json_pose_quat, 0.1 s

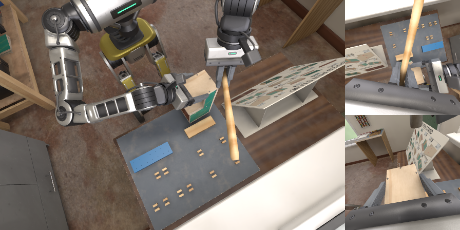R 460 56 257, 6 87 -48, 100 -7 0, 86. L 538 76 367, 26 -17 -95, -54 -84 0, 12. Base. Camera 686 -160 806, -32 15 -94, 56 83 -6
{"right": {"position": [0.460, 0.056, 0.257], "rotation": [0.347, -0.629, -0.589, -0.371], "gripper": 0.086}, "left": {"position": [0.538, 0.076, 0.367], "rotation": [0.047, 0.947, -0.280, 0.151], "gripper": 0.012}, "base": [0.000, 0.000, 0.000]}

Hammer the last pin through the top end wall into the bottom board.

{"right": {"position": [0.460, 0.056, 0.254], "rotation": [0.349, -0.626, -0.592, -0.370], "gripper": 0.077}, "left": {"position": [0.538, 0.076, 0.368], "gripper": 0.000}}
